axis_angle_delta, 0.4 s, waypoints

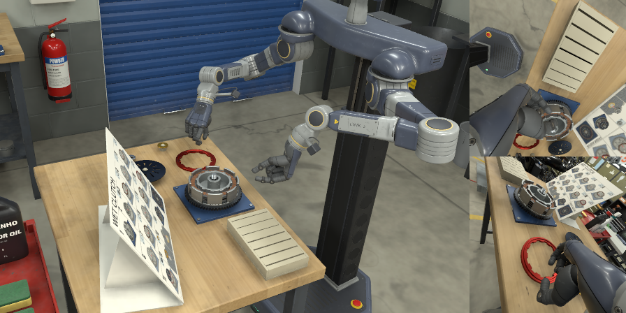R 430 -242 41, 5 4 -100, 78 62 6, 16, tips 17 24 106, 17 67 108, 6 44 74, -10 40 66, -22 39 59. L 471 140 148, 78 -51 -36, 30 -19 93, 3, tips 15 -33 125, 16 -60 125, 6 -43 73, -10 -41 65, -22 -39 59. Base. Camera 1232 1084 950, -49 -69 -53, -83 55 5

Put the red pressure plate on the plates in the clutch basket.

right position: -0.1 0.0 -1.6; rotation: -0.71 0.47 -0.52 0.1; gripper: 1.3; thumb: 0.0 0.2 0.0; index: 0.0 -0.4 -0.1; middle: 0.0 0.0 0.0; ring: -0.1 0.0 0.0; little: 0.0 0.0 0.0
left position: 0.5 0.6 0.2; rotation: 0.37 0.49 -0.79 1.9; gripper: 0.4; thumb: 0.0 -0.1 0.0; index: 0.0 0.0 0.0; middle: 0.0 0.0 0.1; ring: 0.0 0.1 0.1; little: 0.1 0.0 -0.1
base: 0.0 0.0 0.0
